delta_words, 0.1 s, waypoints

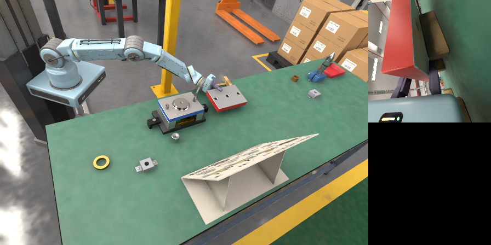R 279 726 875, 80 14 -58, -8 99 13, 33. Camera 765, 10 74 66, 99 -13 0

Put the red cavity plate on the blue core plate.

R up 3 tipnear 1 tipright 1
